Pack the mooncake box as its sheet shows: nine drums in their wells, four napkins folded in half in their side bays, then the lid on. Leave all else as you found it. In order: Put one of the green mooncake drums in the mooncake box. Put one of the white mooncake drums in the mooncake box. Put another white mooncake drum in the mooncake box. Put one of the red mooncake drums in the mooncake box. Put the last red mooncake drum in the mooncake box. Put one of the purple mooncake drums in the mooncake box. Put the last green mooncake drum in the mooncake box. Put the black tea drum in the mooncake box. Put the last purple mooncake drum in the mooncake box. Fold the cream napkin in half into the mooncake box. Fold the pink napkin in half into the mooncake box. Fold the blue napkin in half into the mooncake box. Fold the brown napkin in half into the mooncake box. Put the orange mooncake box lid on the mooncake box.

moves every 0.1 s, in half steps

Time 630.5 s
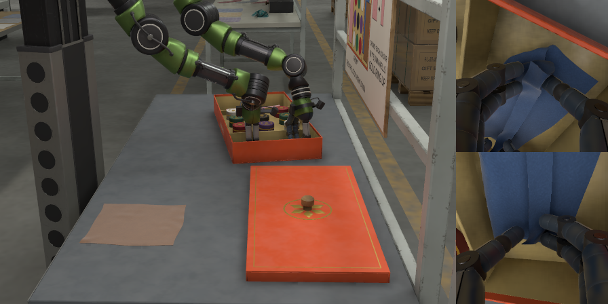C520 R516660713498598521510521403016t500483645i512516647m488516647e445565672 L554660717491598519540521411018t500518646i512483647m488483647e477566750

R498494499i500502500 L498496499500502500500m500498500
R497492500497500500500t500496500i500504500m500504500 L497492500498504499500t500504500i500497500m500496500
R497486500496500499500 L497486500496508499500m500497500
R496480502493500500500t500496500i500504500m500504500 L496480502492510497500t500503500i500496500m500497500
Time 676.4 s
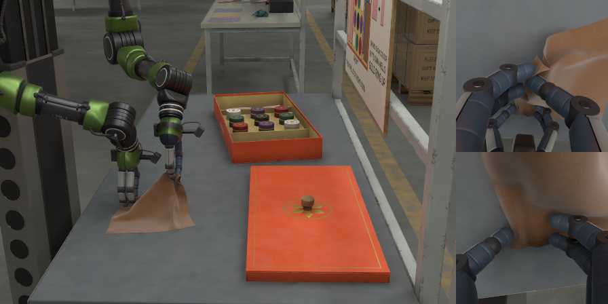C520 R434664621500600495489495401033t500474644i512525646m488524646e353574603 L462646617499600501490501401000t500502644i512494647m488488643e422580708

Rt500524492i500482495m500483495
hold
R500500500t500493504i500505503m500505503
R500502500m500510504
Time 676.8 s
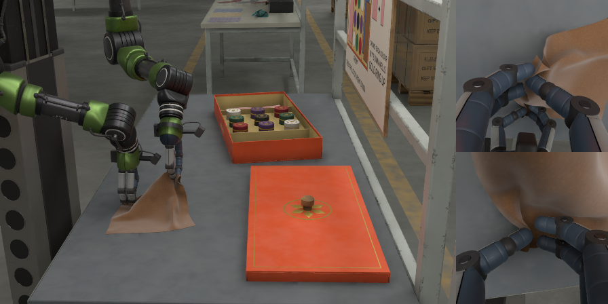C520 R434665620499600494489494401010t500488641i512514644m488515644e353574603 L462646617499600501490501401000t500502644i512494647m488488643e422580708

R500504500
R498506499t500492503
Rt500495502i500500501m500501500
Rt500494502i500499500m500499500
R498504499t500497502i500497500m500497500
Rt500500501i500497499
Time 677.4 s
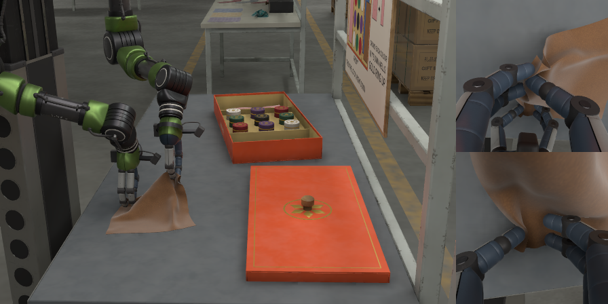C520 R434665620500600494490494401019t500484644i512520646m488520646e353574603 L462646617499600501490501401000t500502644i512494647m488488643e422580708

R498504499t500509497i500490497m500492497
R498504499t500517493i500485494m500486495
Rt500519491i500485494m500485494
Rt500514493i500488495m500488496
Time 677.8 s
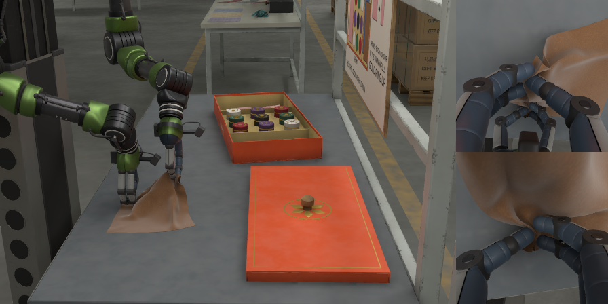C520 R434665620499600494490494401000t500495639i512508642m488510643e353574603 L462646617499600501490501401000t500502644i512494647m488488643e422580708

R498500499t500507497i500493498m500492498
R498502499t500504499i500495499m500495499
R498504499t500503500i500497500m500497500
R498506499t500501501i500498500m500499500
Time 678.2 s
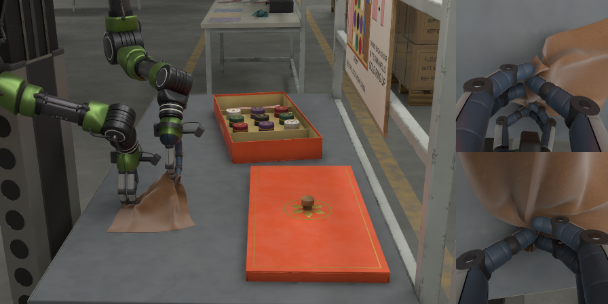C520 R434665620500600494489494401000t500495640i512508643m488509643e353574603 L462646617499600501490501401000t500502644i512494647m488488643e422580708

Rt500499502i500500501m500500501
R497504500t500497503i500501502m500502502
Rt500498502i500501501m500501501
R498504499t500502500i500498500m500498500
Rt500505498i500496499m500496499
Rt500511495i500491497m500492497
R498504499t500514493i500489496m500489496
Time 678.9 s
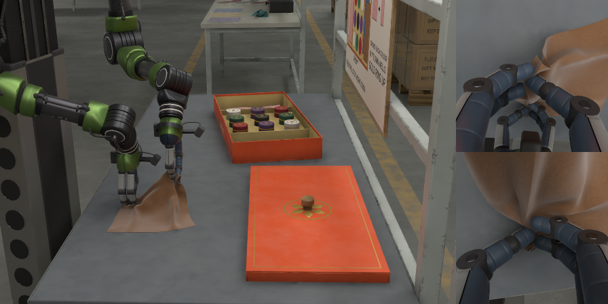C520 R434665619500600494489494401000t500495642i512507644m488508644e353574603 L462646617499600501490501401000t500502644i512494647m488488643e422580708

R497504498t500516491i500487494m500488495
Ri500487494m500488495
R498504499t500516491m500488495
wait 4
R498502499
R497500500
R496496499
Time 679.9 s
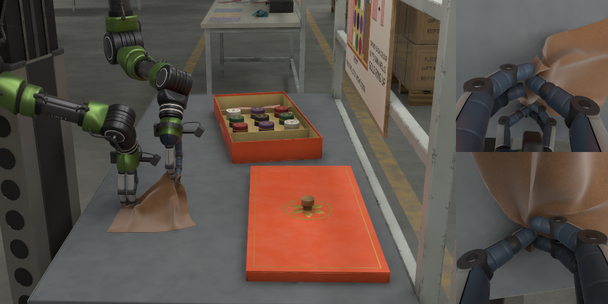C520 R434665619499600494489494401000t500495642i512506644m488507644e353574604 L462646617499600501490501401000t500502644i512494647m488488643e422580708

R493492500i500487494
R493488500
R493486500 L499498502
R492484501501500498500
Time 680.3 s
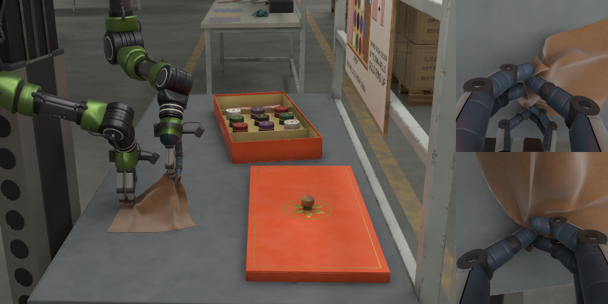C520 R433664619500600494489494401000t500495642i512506644m488507644e352574604 L462646617499600501490501401000t500502644i512494647m488488643e422580708

R492484501 L499498502500500497500
R492482501
R493482502502500501500 L499498502
R495478504 L499496502
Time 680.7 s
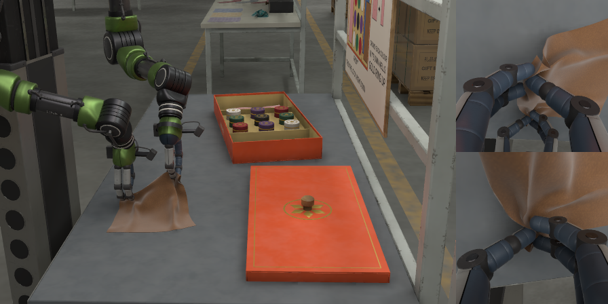C520 R432661619500600495489495401000t500495642i512506644m488507644e350573604 L462646617500600501490501401000t500502644i512494647m488488643e422580709

R494474505503500500500 L499494504
R491470508 L501494506
R490468510 L500494507
R491466511 L500494507
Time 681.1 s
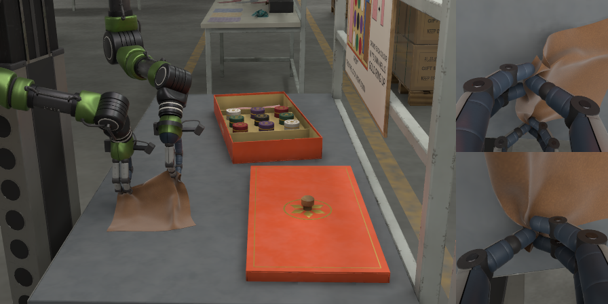C520 R431657620500600496489496401000t500495642i512506644m488507644e347572604 L462645618500600501490501401000t500502644i512494647m488488643e421580709

R493466510503500500500 L500494507
R493466510 L500494507
R491466511 L500494507
R491466511 L500492507
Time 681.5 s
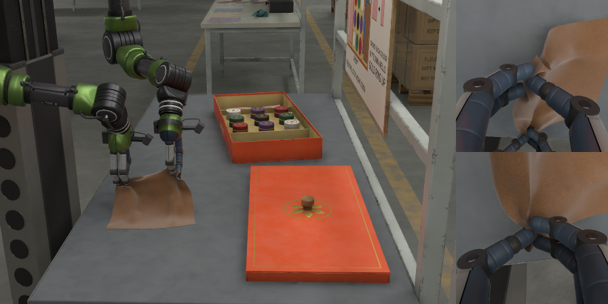C520 R430651621500600497489497401000t500495642i512506644m488507644e345571603 L462645619500600501490501401000t500502644i512494647m488488643e421580710

R491466511502500501500 L500492507
R493468510 L500494507
R493470510503500500500 L500494507
R494476508 L500496507
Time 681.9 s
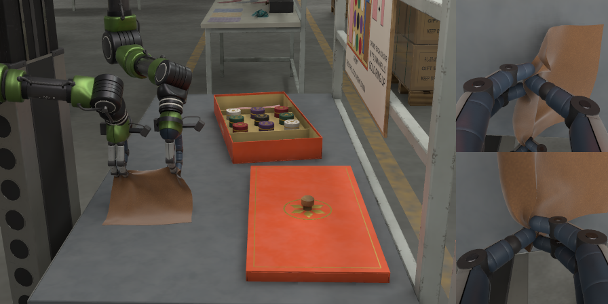C520 R428646623500600498489498401000t500495642i512506644m488507644e343569602 L462643620500600501490501401000t500502644i512494647m488488643e421580711

R495482506
hold
hold
hold
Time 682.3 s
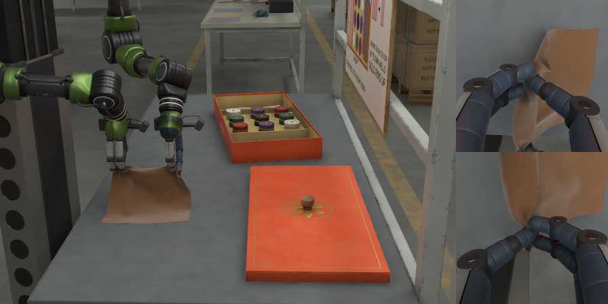C520 R428644624500600499489499401000t500495642i512506644m488507644e342569601 L463643620500600501490501401000t500502644i512494647m488488643e420580711

R499498502
hold
hold
L499498502
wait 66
R500496503 L500496503
R501492506 L501492506
R503486510 L503486510
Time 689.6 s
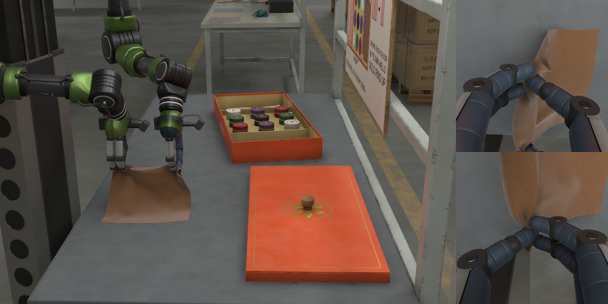C520 R428643624500600499489499401000t500495642i512506644m488507644e342569601 L463643620500600501490501401000t500502644i512494647m488488643e420580711

R503480515 L503480515
R506470522 L504472521
R508462526 L506464525
R510456530502500501500 L508458529499500502500
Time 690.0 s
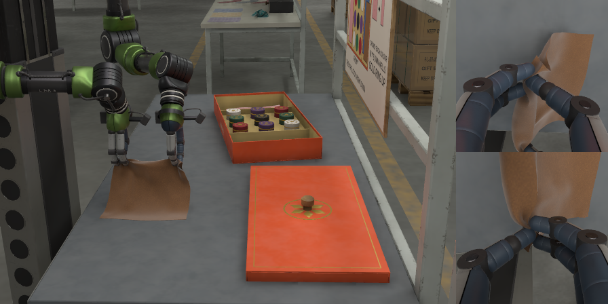C520 R429639627500600499489499401000t500495642i512506644m488507644e343569598 L463639623500600501490501401000t500502644i512494647m488488643e419580713

R508454532 L508456532
R510450533 L512452534
R512448534503498500500 L510450536
R512446537 L512446540
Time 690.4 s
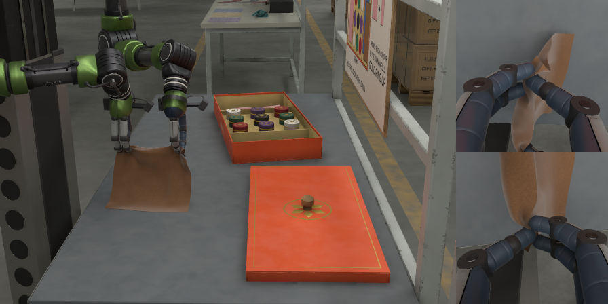C520 R431631632500600500490499401000t500495642i512506644m488507644e345570594 L465631628500600500490500401000t500502644i512494647m488488643e417580716

R514444538 L512444540500498500500
R515442539500498500500 L515442542
R515442539500496500500 L515442542
R515440539 L517442543502496501500
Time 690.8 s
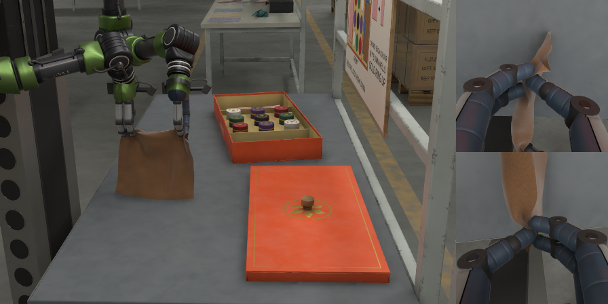C520 R433622638500600500491500400000t500495642i512506644m488507644e350572591 L467622635500600500490500400000t500502644i512494647m488488643e414579718

R516440538500496500500 L517440541
R519442535500496500500 L519440537500496500500
R518442532500496500500 L520442536501496498500
R519446527500496500500 L520446533501494498500
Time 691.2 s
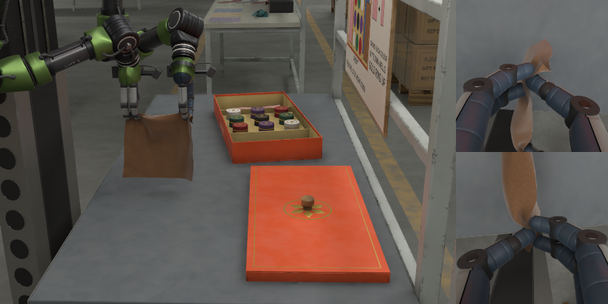C520 R436613643500600500493500400000t500495642i512506644m488507644e358575591 L471613641500600499492499400000t500502644i512494647m488488643e413579718

R519448525500496500500 L520450530
R518456519500496500500 L517456523500496500500
R513464515500496500500 L515462519500496500500
R510472510500496500500 L510472513
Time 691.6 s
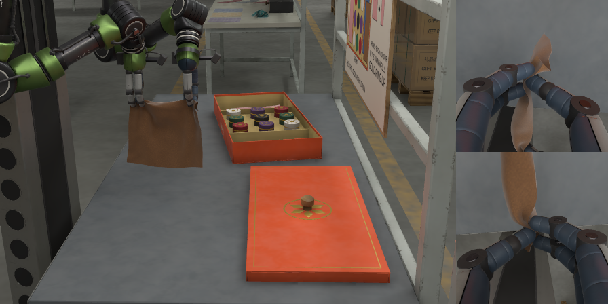C520 R439606647500600500495500400000t500495642i512506644m488507644e364577594 L474605645500600499495499400000t500502644i512494647m488488643e413579716

R507480508 L505482509
L502488507
L500494503
R499498502
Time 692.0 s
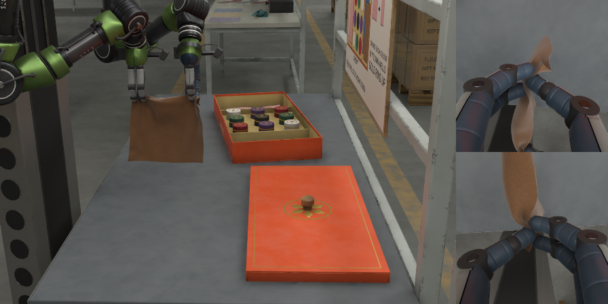C520 R440603648500600500497500400000t500495642i512506644m488507644e367578595 L475603646500600500496500400000t500502644i512494647m488488643e414579715

hold
hold
hold
hold
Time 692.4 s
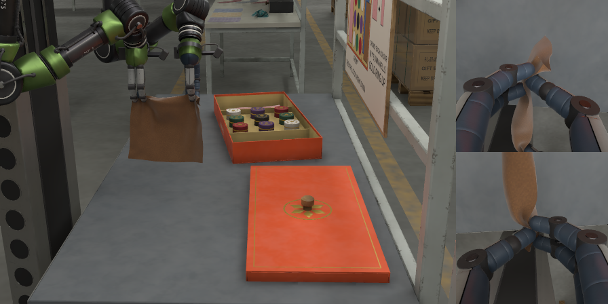C520 R440603648500600500497500400000t500495642i512506644m488507644e367578595 L475603646500600500496500400000t500502644i512494647m488488643e414579715

L497498500
hold
hold
L497500500
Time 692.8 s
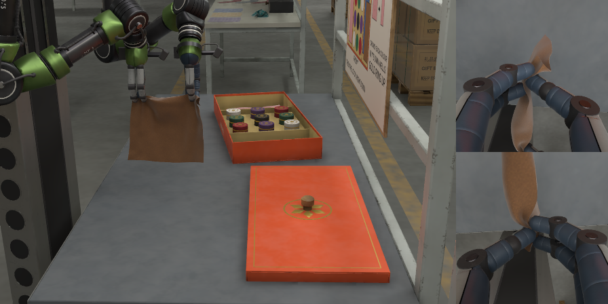C520 R440603648500600500497500400000t500495642i512506644m488507644e367578595 L475603646500600500496500400000t500502644i512494647m488488643e414579715

hold
hold
hold
B500501500
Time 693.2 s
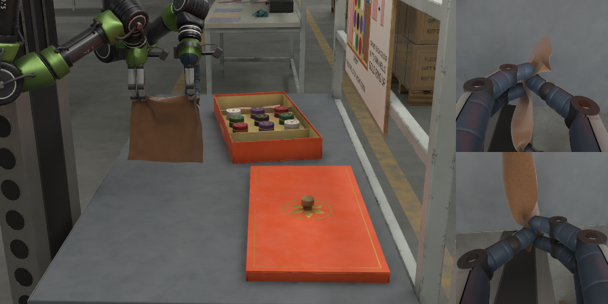C520 R440603648500600500497500400000t500495642i512506644m488507644e367578595 L475603646500600500496500400000t500502644i512494647m488488643e414579715

B498509500
B496521500
B494533500
B492543500
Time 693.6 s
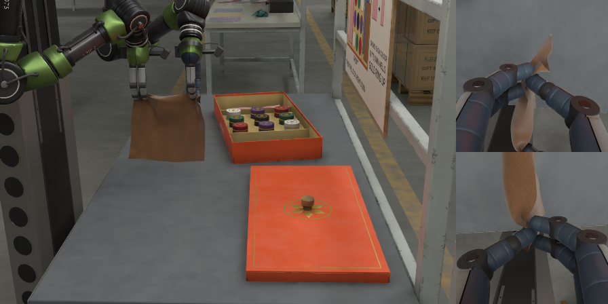C520 R441603654500600501497501400000t500495642i512506644m488507644e368578603 L476603653500600500496500400000t500502644i512494647m488488643e415579723

B490552499
B489558499
B489560500
B489558500
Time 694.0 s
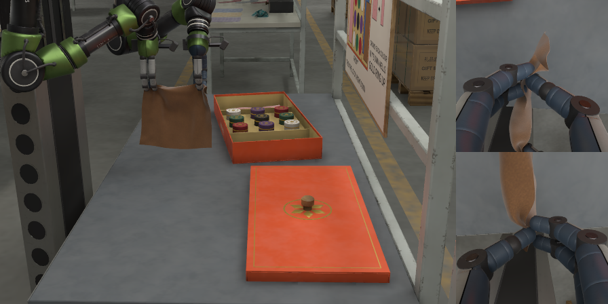C520 R445603681500600500496500400000t500495642i512506644m488507644e372578627 L479603679500600500496500400000t500502644i512494647m488488643e419579748

B490554499
B491548499
B493539500
B495527500
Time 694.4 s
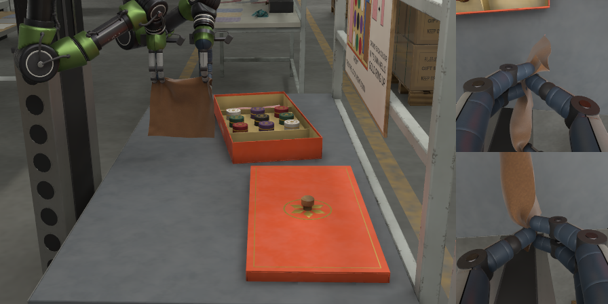C520 R448603702500600500496500400000t500495642i512506644m488507644e374578648 L483603700500600499495499400000t500502644i512494647m488488643e422579769

B497514500
hold
hold
hold
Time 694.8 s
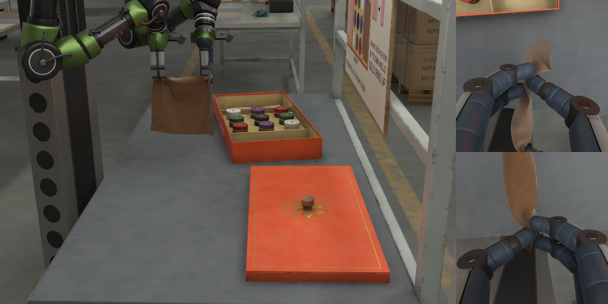C520 R448603705500600500496500400000t500495642i512506644m488507644e374577652 L483603703500600500495500400000t500502644i512494647m488488643e423580772

hold
hold
hold
hold
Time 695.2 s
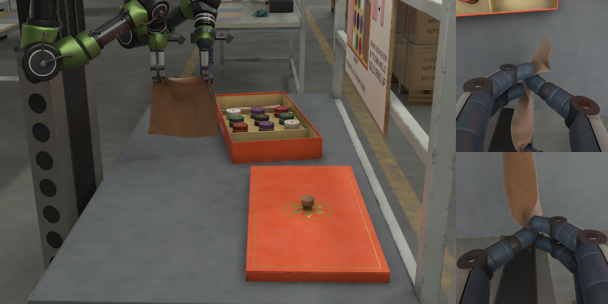C520 R448603705500600500496500400000t500495642i512506644m488507644e375578652 L483603703500600500495500400000t500502644i512494647m488488643e422579772

hold
hold
hold
hold
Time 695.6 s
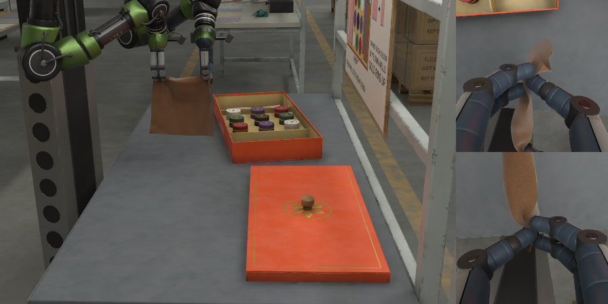C520 R448603705500600500496500400000t500495642i512506644m488507644e375578652 L483603703500600500495500400000t500502644i512494647m488488643e422579772

hold
hold
hold
hold
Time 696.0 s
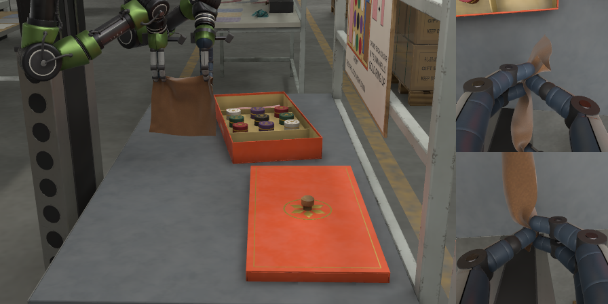C520 R448603705500600500496500400000t500495642i512506644m488507644e375578652 L483603703500600500495500400000t500502644i512494647m488488643e422579772

hold
hold
hold
hold
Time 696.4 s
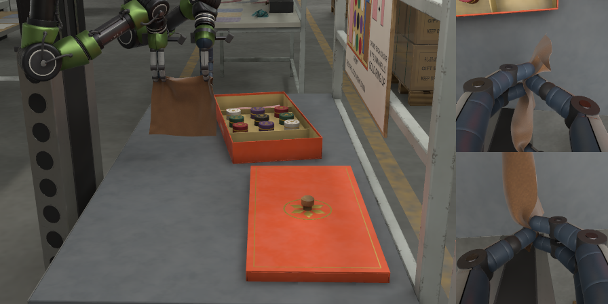C520 R448603705500600500496500400000t500495642i512506644m488507644e375578652 L483603703500600500495500400000t500502644i512494647m488488643e422579772

hold
hold
hold
hold
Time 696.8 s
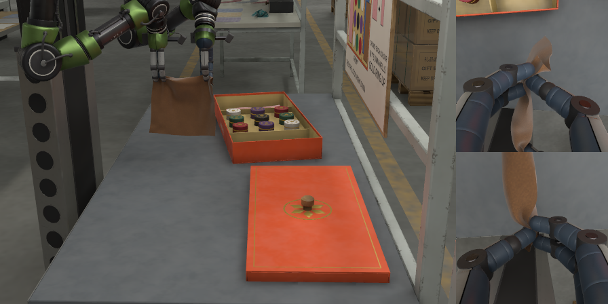C520 R448603705500600500496500400000t500495642i512506644m488507644e375578652 L483603703500600500495500400000t500502644i512494647m488488643e422579772

hold
hold
hold
hold
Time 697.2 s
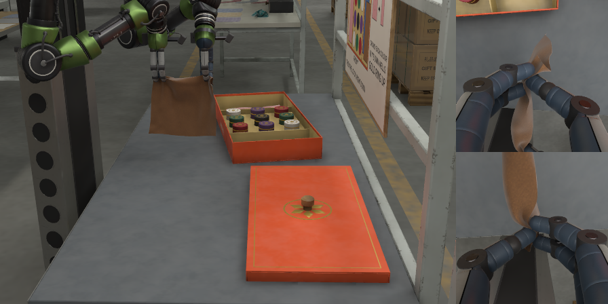C520 R448603705500600500496500400000t500495642i512506644m488507644e375578652 L483603703500600500495500400000t500502644i512494647m488488643e422579772

hold
hold
hold
hold
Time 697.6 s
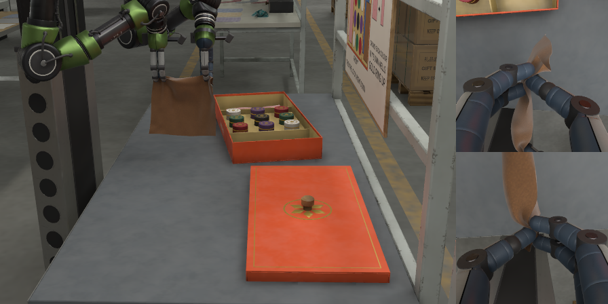C520 R448603705500600500496500400000t500495642i512506644m488507644e375578652 L483603703500600500495500400000t500502644i512494647m488488643e422579772

hold
hold
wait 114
R502498501 L503498502
R509498502500498500500 L508498503500498500500
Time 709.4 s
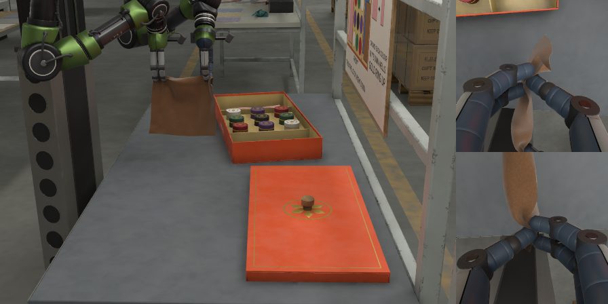C520 R448603705500600500496500400000t500495642i512506644m488507644e375578652 L483603703500600500495500400000t500502644i512494647m488488643e422579772

R518498503500496500500 L518498506500496500500
R529496505500494500500 L527496511500494500500
R540496508500492500500 L541494516500492500500
R551494509500492500500 L549494518501490498500
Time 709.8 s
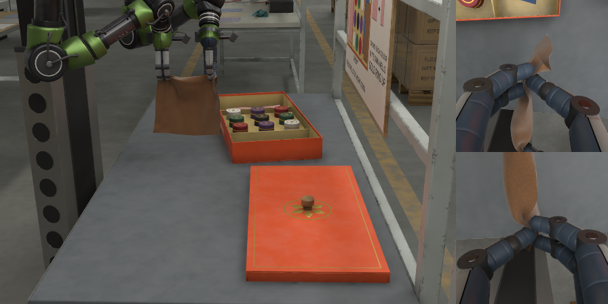C520 R453603705500600500499500400000t500495642i512506644m488507644e379579655 L487602705500600500498500400000t500502644i512494647m488488643e424580771

R557494508500490500500 L557494521501488498500
R561492509500488500500 L560494521501488498500
R563492510500488500500 L561492522501488498500
R564492512500490500500 L564492522501488498500
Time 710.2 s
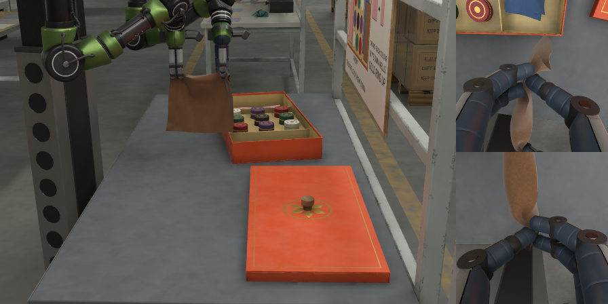C520 R462602707500600500505500400000t500495642i512506644m488507644e390580659 L497602708500600500505500400000t500502644i512494647m488488643e428580767

R567494511503492500500 L567494521503490500500
R570494511503494500500 L568494520503492500500
R573496511503496500500 L572496518504496501500
R575496510503496500500 L576496516506498499500
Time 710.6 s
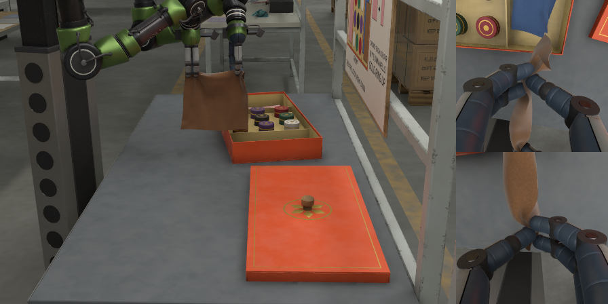C520 R474601709500600501509501400000t500495642i512506644m488507644e401580664 L508601711500600501509501400000t500502644i512494647m488488643e436580763

R578498510506498499500 L577498514506498499500
R578498510 L579498513506500499500
R578498510507500500500 L579498513506500499500
R577498509507500500500 L577498511508500499500
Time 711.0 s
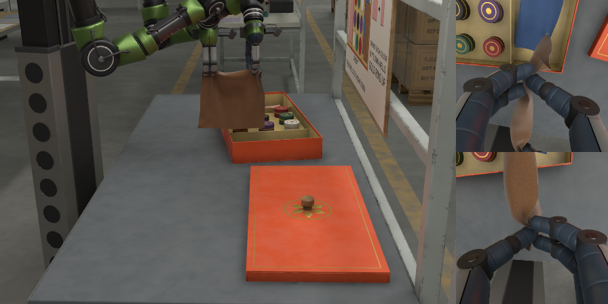C520 R487601710499600504510504401000t500495642i512506644m488507644e412578667 L521601713499600504510504401000t500502644i512494647m488488643e446578759

R574500506508500499500 L574500512510500500500
R571500507510500500500 L570500508510500500500
R565502504511500499500 L565502507510500500500
R560502504513500500500 L560502504513500500500
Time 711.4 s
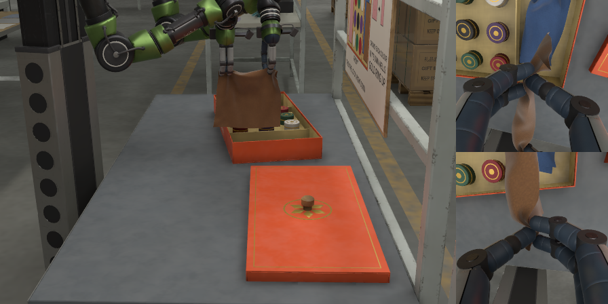C520 R499601712499600509510509401000t500495642i512506644m488507644e422576669 L533601715499600510510510401000t500502644i512494647m488488643e457576756

R557504501514500501500 L557504501514500501500
R556506500514500501500 L556504500516500499500
R554506499516500499500 L553504500514500501500
R550506498516500499500 L550506501516500499500
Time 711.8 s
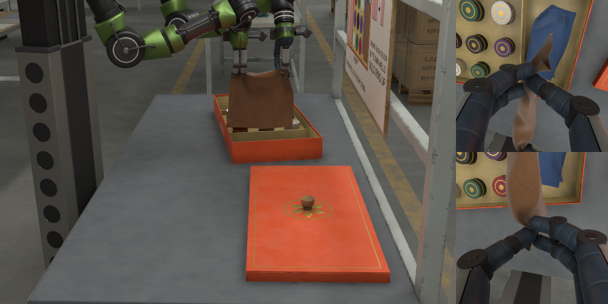C520 R508602712498599517510517402000t500495642i512506644m488507644e429573669 L543602716498598518510518402000t500502644i512494647m488488643e465572752

R542508497516500499500 L544508499514500501500
R536510495514502501500 L535510497516500499500
R528514494514500501500 L526512495514500501500
R519514492514500501500 L518514493514500501500
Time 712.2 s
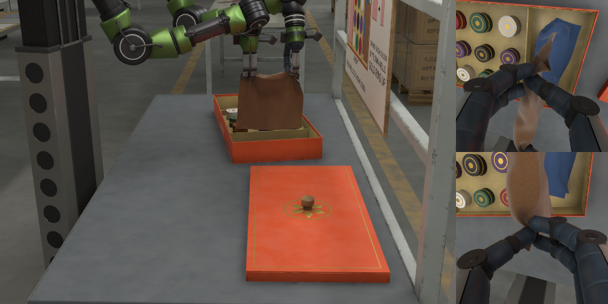C520 R515604712497597525510525404000t500495642i512506644m488507644e434571668 L549604716497597526509526404000t500502644i512494647m488488643e472569749

R513516490516500499500 L512516491514500501500
R509518489514500501500 L507518490516500499500
R506520489514500501500 L505518491516500499500
R504520488514500501500 L505518491514500501500
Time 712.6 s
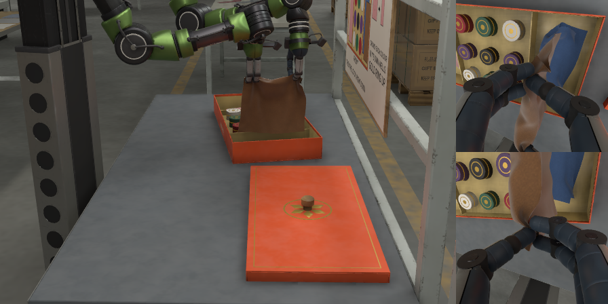C520 R517607711497594533510533406000t500495642i512506644m488507644e435571666 L551607714496594534509534406000t500502644i512494647m488488643e474567746

R503520490514500501500 L505518491513500500500
R503520490514500501500 L503518492513500500500
R503518490512500501500 L502518494513500500500
R502514491510500500500 L502514494510500500500
